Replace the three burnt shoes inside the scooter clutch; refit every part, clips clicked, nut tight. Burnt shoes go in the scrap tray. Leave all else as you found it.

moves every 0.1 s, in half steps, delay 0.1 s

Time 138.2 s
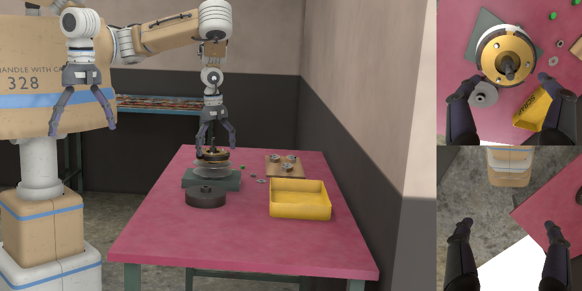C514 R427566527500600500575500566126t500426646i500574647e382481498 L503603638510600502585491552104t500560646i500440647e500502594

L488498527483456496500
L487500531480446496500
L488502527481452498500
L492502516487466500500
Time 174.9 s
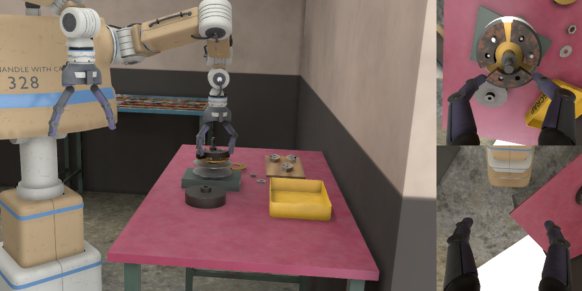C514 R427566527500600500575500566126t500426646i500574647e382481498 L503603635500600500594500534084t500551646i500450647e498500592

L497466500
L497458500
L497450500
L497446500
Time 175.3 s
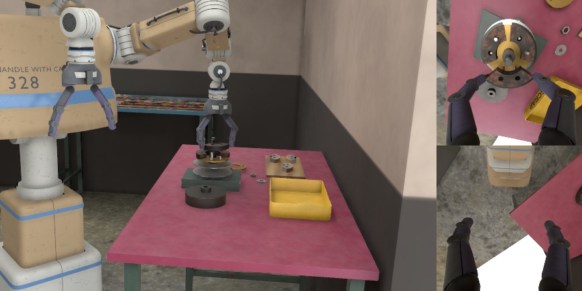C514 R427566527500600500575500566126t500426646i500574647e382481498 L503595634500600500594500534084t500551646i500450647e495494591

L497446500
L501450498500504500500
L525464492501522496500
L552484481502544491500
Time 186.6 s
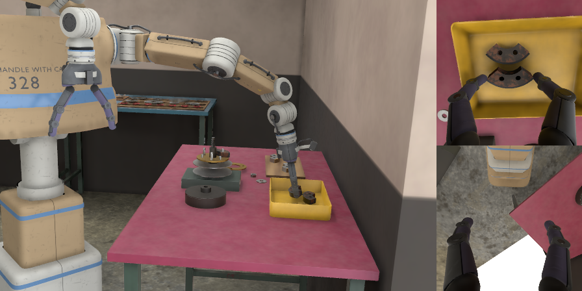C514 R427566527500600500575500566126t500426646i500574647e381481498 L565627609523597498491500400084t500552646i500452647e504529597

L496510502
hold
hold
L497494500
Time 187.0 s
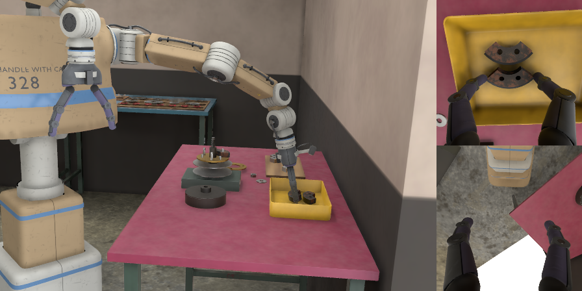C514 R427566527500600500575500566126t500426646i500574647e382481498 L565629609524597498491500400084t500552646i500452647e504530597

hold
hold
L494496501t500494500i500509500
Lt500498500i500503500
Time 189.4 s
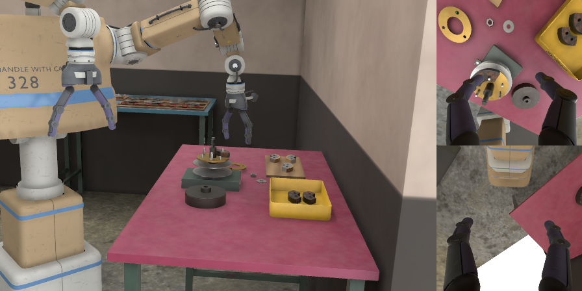C514 R427566527500600500575500566126t500426646i500574647e382481498 L514593644505600499567496426095t500556646i500445647e499492601

L437530542501472511500e519522534
L467546522
L485550509t500499500i500501500
L496548502t500496500i500506500
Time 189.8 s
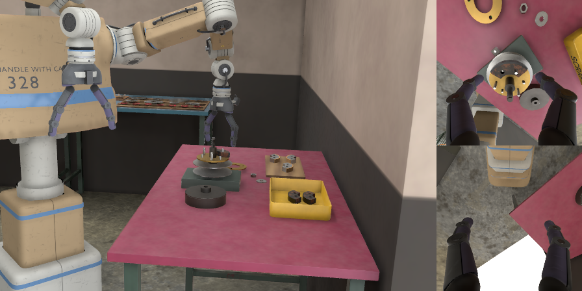C514 R427566527500600500575500566126t500426646i500574647e382481498 L506601650500600500576500435095t500556646i500445647e503498607

L497542500t500499500i500501500
L496524502t500496500i500505500
Lt500501500i500499500
L497498500t500501500
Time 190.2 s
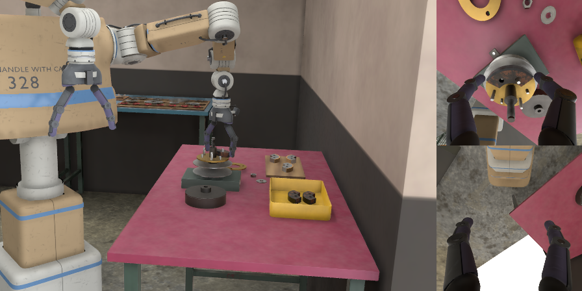C514 R427566527500600500575500566126t500426646i500574647e382481498 L506607650500600500576500435089t500553646i500448647e504503608

hold
L497496500500498500500
L497496500500494500500i500499500
L496496499500492500500
hold
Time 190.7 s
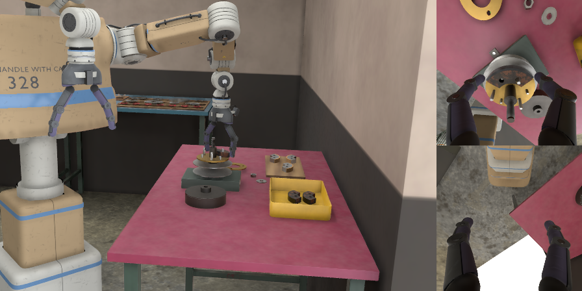C514 R427566527500600500575500566126t500426646i500574647e382481498 L506607650500600500578500437091t500554646i500447647e504503608

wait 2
Lt500494500i500504500
hold
Li500504500
Lt500501500i500501500
Lt500497500i500507500
Lt500493500i500512500
hold
Lt500491500i500512500
hold
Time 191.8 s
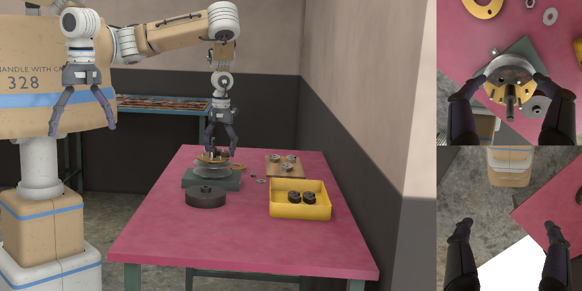C514 R427566527500600500575500566126t500426646i500574647e382481498 L506607650499600500578500438084t500551646i500451647e504503608

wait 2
L497488500500504500500
L499480502500508500500
L499474502
L497474500
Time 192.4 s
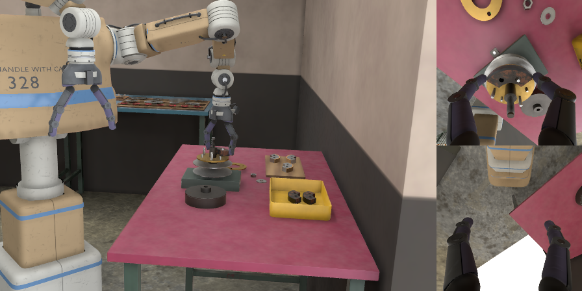C514 R427566527500600500575500566126t500426646i500574647e382481498 L506605650499600500576501435084t500551646i500451647e504501607

L497474500
L497472500
L497462500
L496454499
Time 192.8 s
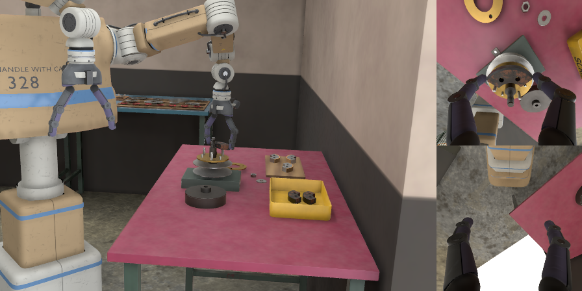C514 R427566527500600500575500566126t500426646i500574647e382481498 L506599650499600500576501435084t500551646i500451647e502497606

L497448500
L497446500
L497446500
L501452496498504499500
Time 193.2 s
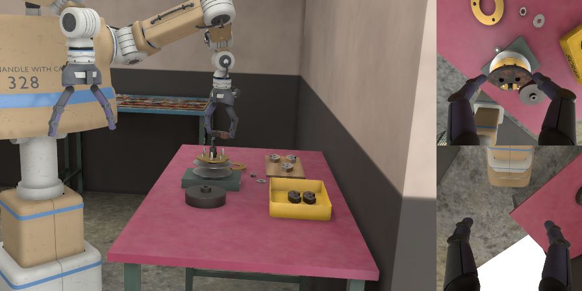C514 R427566527500600500575500566126t500426646i500574647e382481498 L506589650500600500576500435084t500551646i500451647e499490604

L526470478498518499500
L554496453501532498500e490502468
L577524434501546498500
L590542421500554497500
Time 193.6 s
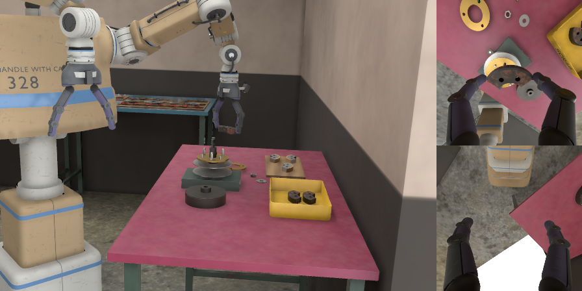C514 R427566527500600500575500566126t500426646i500574647e382482498 L516588641500600500561500420084t500551646i500451647e497490598

L593556418500556497500
L593562418501556496500
L593566418499556494500
L592568420498554496500
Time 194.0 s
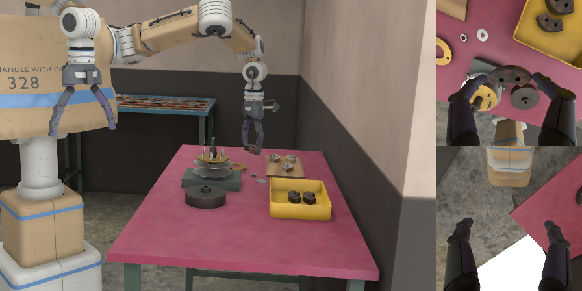C514 R427566527500600500575500566126t500426646i500574647e382481498 L537601624501600501525500403084t500551646i500451647e500503593

L586572426498552496500
L575568437499544494500
L550560458499530494500
L525550479498516496500
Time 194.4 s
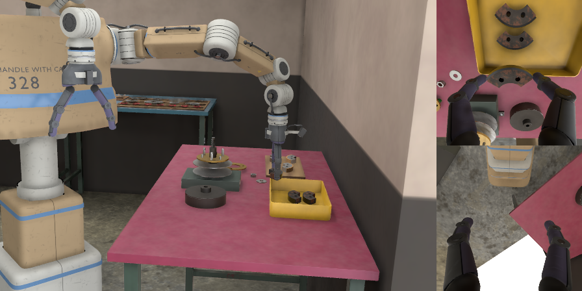C514 R427566527500600500575500566126t500426646i500574647e382481498 L553618610502600500492500400084t500551646i500451647e504518597

L507544495
L500542500
L496536502
L496528502
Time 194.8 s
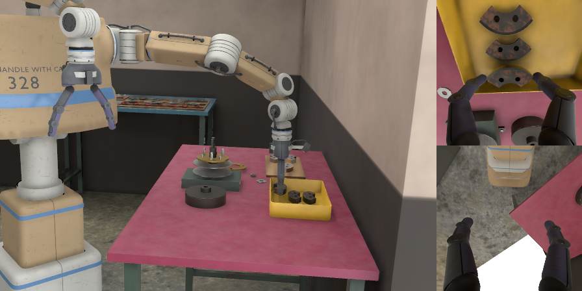C514 R427566527500600500575500566126t500426646i500574647e381481498 L554627610503600499491500400084t500551646i500451647e505527600

L497518500
L496510502
L494504501
hold
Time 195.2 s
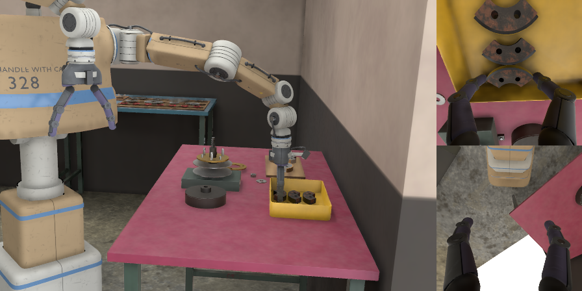C514 R427566527500600500575500566126t500426646i500574647e382481498 L554630610503600499491500400084t500551646i500451647e505530601

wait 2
Lt500496500i500506500
Lt500501500i500500501
Lt500502500i500498500
Lt500504500i500496500
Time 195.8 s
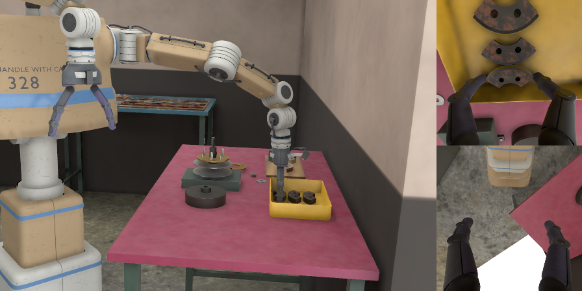C514 R427566527500600500575500566126t500426646i500574647e382481498 L554630610503600499491500400087t500553646i500449647e505530601

Lt500505500i500495500
Lt500503500
hold
hold
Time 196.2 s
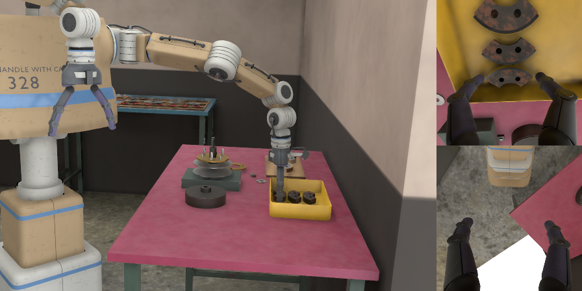C514 R427566527500600500575500566126t500426646i500574647e382481498 L554630610503600499491500400095t500556646i500445647e505530601

L497484500
L497462500
L493446505
L489440517500498500500
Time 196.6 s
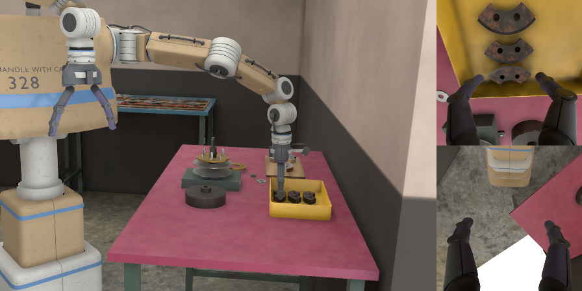C514 R427566527500600500575500566126t500426646i500574647e382481498 L554624611504600499491499400095t500556646i500445647e505525599

L479450545502492501500
L466464583502484501500
L454476613500478503500
L450482627499476502500
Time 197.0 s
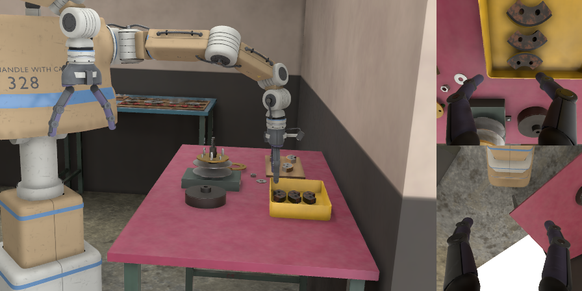C514 R427566527500600500575500566126t500426646i500574647e382481498 L548616626503600500501500400095t500556646i500445647e505519601

L448488630499476502500
L448492626500476503500
L449494629500476503500
L450494627502476501500
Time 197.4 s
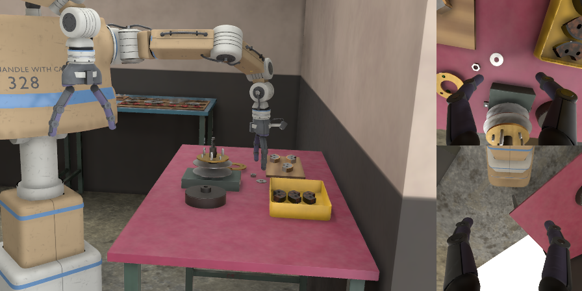C514 R427566527500600500575500566126t500426646i500574647e382481498 L538615653502600499519499402095t500556646i500445647e508519615

L449496629502476501500
L450498627500476503500
L451502626500476503500
L450506624502478501500
